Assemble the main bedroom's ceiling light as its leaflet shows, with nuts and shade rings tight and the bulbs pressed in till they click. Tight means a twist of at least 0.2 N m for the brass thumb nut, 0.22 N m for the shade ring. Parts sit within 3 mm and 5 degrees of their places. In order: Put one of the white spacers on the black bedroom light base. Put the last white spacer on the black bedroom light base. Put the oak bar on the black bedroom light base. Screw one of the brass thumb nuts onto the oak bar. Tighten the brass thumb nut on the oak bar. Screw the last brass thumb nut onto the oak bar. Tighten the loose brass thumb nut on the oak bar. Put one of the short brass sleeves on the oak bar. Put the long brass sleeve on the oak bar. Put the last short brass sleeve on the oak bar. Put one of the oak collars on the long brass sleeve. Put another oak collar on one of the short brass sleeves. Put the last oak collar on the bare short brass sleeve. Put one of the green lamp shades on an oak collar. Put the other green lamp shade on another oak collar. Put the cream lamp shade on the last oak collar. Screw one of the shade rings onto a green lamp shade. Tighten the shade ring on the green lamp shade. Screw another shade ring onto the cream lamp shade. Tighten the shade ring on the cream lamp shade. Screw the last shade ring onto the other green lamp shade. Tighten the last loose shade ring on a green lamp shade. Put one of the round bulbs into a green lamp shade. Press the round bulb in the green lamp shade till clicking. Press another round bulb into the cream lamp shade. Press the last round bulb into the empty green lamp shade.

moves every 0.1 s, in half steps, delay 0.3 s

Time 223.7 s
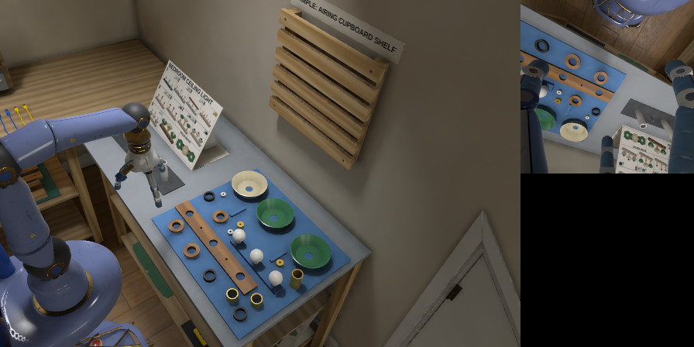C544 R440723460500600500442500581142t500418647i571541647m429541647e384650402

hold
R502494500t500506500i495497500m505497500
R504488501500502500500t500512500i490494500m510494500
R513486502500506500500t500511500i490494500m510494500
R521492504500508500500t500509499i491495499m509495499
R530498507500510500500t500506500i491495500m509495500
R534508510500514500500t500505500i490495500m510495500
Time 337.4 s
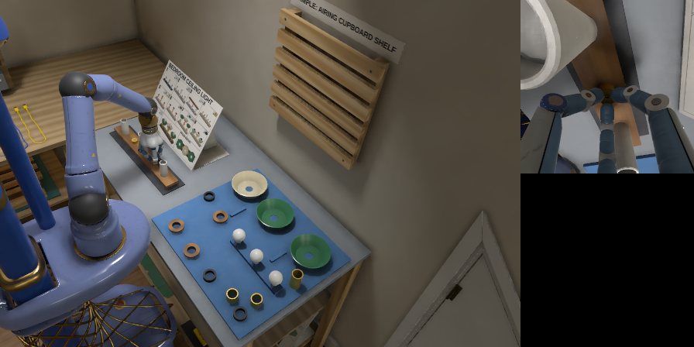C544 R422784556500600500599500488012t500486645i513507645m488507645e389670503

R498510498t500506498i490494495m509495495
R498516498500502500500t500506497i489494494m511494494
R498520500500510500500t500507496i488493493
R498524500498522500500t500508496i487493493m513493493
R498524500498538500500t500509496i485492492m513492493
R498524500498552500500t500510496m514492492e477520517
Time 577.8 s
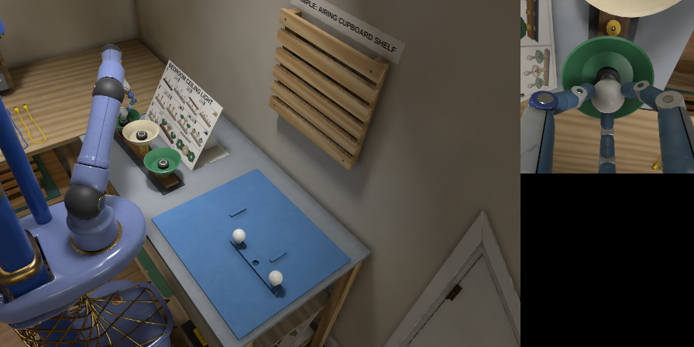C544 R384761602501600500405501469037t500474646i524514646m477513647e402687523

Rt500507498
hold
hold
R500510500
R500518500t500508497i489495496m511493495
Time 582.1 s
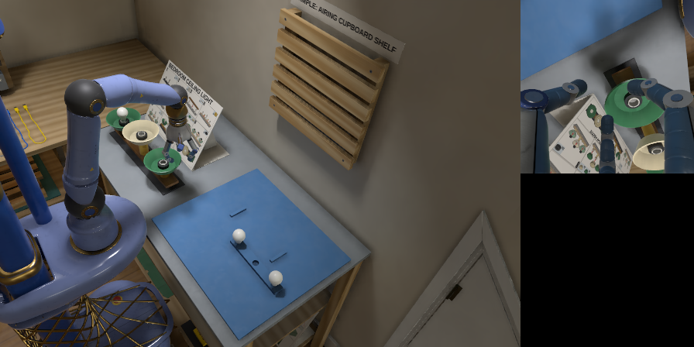C544 R457749522500600500405500531055t500464646i531518646m469518647e409652466

R595514400500524498500
R595518400500526498500
R593520401498524500500
R593522401498522498500
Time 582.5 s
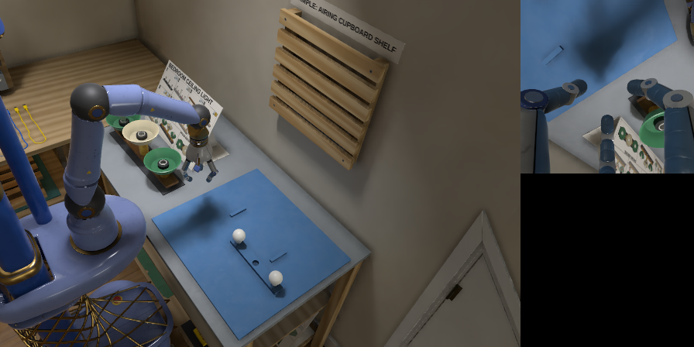C544 R477752500499600500412499548055t500464646i531518646m469518647e414653463

R592526403498518498500
R583532413500514498500
R568536428500510498500
R546540453500506498500
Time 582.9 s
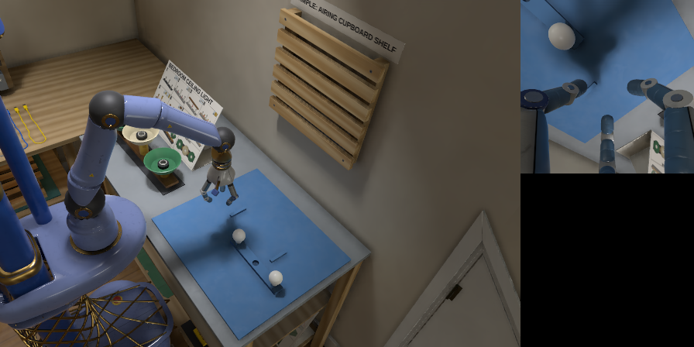C544 R496756480499600500422499562055t500464646i531518646m469518647e426656461

R526540475498504498500
R511526492
R502510498
hold
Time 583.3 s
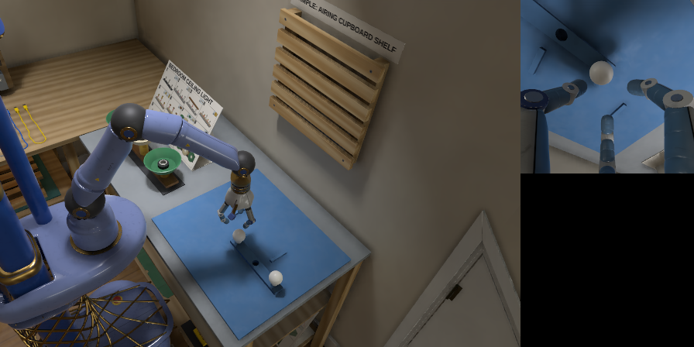C544 R510763464499600500427499568055t500464646i531518646m469518647e438662457

hold
R500516502
R500534502
R500548500
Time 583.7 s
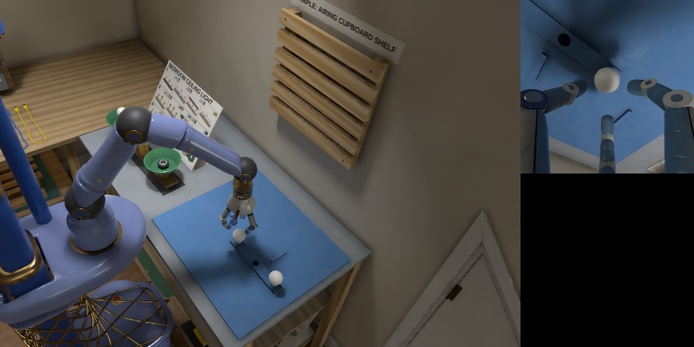C544 R511766463499600499428500569055t500464646i531518646m469518647e440664457

R500550500
R500544500
R500532500
R500516500
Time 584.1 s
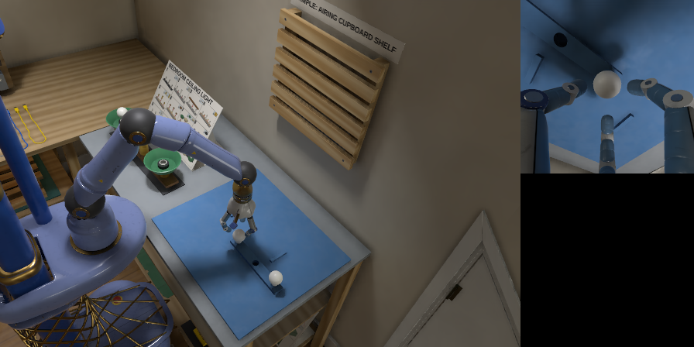C544 R511772463499600499428500569055t500464646i531518646m469518647e443665458

hold
hold
Rt500502500i498499500m502498500
Rt500504500i496498500m504497500
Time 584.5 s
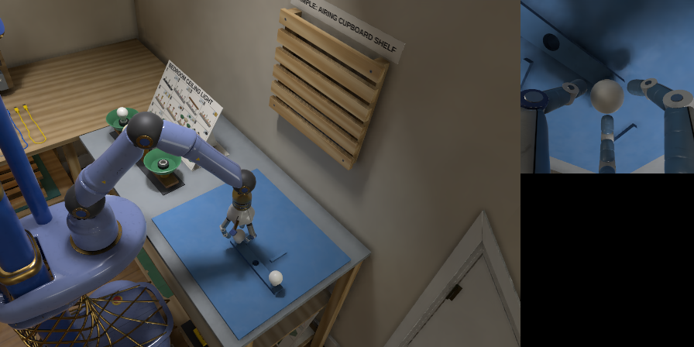C544 R511779463499600499428500569055t500464646i531518646m469518647e446668458

Rt500504500
Rt500504500i496498500m504498500
Rt500504500i497497500m504498500
Rt500504500i497497500m504498500
Rt500504500i497498500m504498500
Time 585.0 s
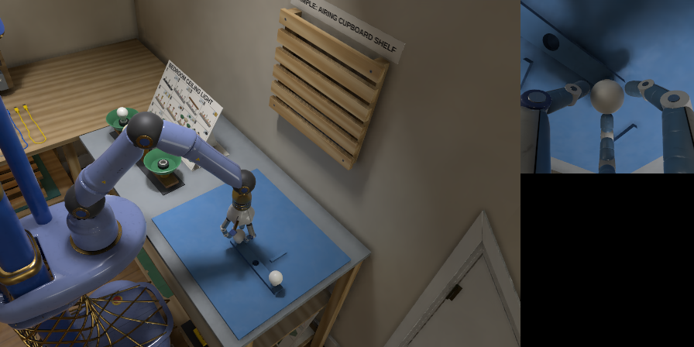C544 R511779463499600499428500569048t500468646i528516646m473515647e446668458

Rt500504500i496498500m504498500
Rt500504500i496498500m504498500
Rt500501500i498499500m503498499
Rt500506498i492495497m509495496
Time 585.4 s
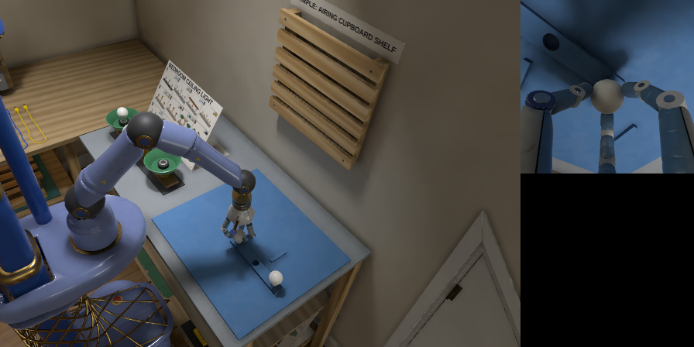C544 R511779463499600499428500569038t500473646i524514646m477513647e446668458

Rt500511495i486492493m515491492
Rt500513495i484491492m517490492
Rt500512495
Rm515491493
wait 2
